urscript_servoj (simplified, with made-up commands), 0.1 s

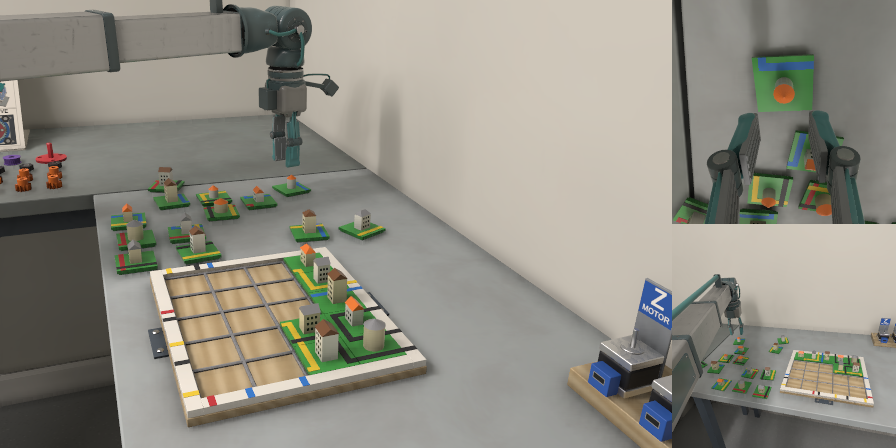R joints -17 91 188 188 0 -91 4, 847 248 73, 0 0 -100, 22 -97 0, 36. Torso joints 594. Base. Camera 522 -851 404, 34 86 -38, 93 -35 2
servoj([-0.3016, 1.5906, 0.188, 0.188, -0.0012, -1.5951, 0.0750])
rq_move(159)
set_torso([0.594])
set_base([0.000, 0.000, 0.0000])

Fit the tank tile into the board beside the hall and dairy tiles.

servoj([-0.3004, 1.5772, 0.190, 0.190, -0.0007, -1.5817, 0.0728])
